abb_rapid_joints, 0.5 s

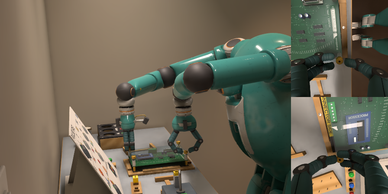R joints 76 34 -62 75 -107 90 150, 529 -99 56, 0 0 -100, 11 99 0, 2, tips 0 -13 129, 12 3 129, -12 8 130. L joints 93 37 -90 115 -98 74 -89, 334 24 60, 0 0 -100, -99 13 0, 19, tips 0 19 129, 12 -18 130, -12 -18 130. Torso joints 480. Base. Camera 707 1694 600, -14 -97 -18, -99 15 -7
T_ROB_R: MoveAbsJ [75.8,33.8,-61.6,75.0,-106.7,90.0,149.6], vmax, fine, tool0;
T_ROB_R: g_MoveTo 1.5;
T_ROB_R: Set_thumb [0.0,-13.2,128.6];
T_ROB_R: Set_index [11.5,3.0,129.2];
T_ROB_R: Set_middle [-11.5,7.9,130.2];
T_ROB_L: MoveAbsJ [92.7,36.9,-90.2,115.3,-98.3,73.6,-89.0], vmax, fine, tool0;
T_ROB_L: g_MoveTo 19.4;
T_ROB_L: Set_thumb [0.0,18.6,129.3];
T_ROB_L: Set_index [11.5,-18.0,130.4];
T_ROB_L: Set_middle [-11.5,-17.8,130.3];
Set_torso [480.1];
Set_base [0.0,0.0,0.0];

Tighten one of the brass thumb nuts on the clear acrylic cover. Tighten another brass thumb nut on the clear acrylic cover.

T_ROB_R: MoveAbsJ [75.9,33.6,-61.6,74.6,-106.7,90.0,149.3], vmax, fine, tool0;
T_ROB_R: g_MoveTo 0.0;
T_ROB_R: Set_thumb [0.0,-0.3,120.5];
T_ROB_R: Set_index [11.5,-2.8,125.6];
T_ROB_R: Set_middle [-11.5,-5.9,121.6];
T_ROB_L: MoveAbsJ [92.6,36.7,-90.4,114.9,-98.5,73.4,-91.1], vmax, fine, tool0;
T_ROB_L: g_MoveTo 11.2;
T_ROB_L: Set_thumb [0.0,18.1,129.6];
T_ROB_L: Set_index [11.5,-9.8,130.4];
T_ROB_L: Set_middle [-11.5,-10.0,130.4];
